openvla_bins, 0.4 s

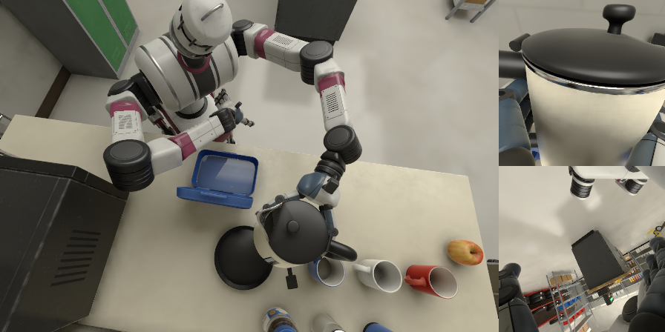R -54 -241 952, 14 -40 90, -75 -64 -17, 126, tips 0 -90 135, 23 89 137, 0 89 137, -23 89 137. L 98 150 488, -51 85 -14, -86 -48 18, 126, tips 0 86 138, 23 -56 147, 0 -59 146, -23 -61 146. Camera 1633, 3 -35 -94

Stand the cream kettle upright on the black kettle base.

128 128 128 128 128 128 255 128 128 128 128 128 128 128 128 128 128 128 128 88 162 138 128 133 142 226 128 128 128 128 128 128 128 128 128 128 128 128
